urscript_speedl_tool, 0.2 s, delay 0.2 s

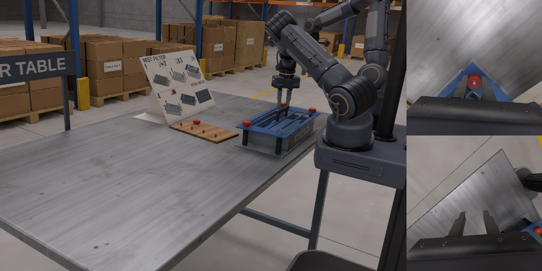R 512 298 1830, 0 100 0, 39 0 -92, 39. L 369 400 1620, 1 100 1, 99 -1 13, 27. Base. Camera 491, 2 33 94, 100 -5 0

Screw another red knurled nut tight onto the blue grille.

speedl(in_tool([0.000, 0.000, 0.000, 0.00, 0.00, 0.00]), a=5) # right
rq_move(165) # right
speedl(in_tool([0.000, 0.000, 0.000, 0.00, 0.00, 0.00]), a=5) # left
rq_move(151) # left
set_base([0.000, 0.000, 0.00])
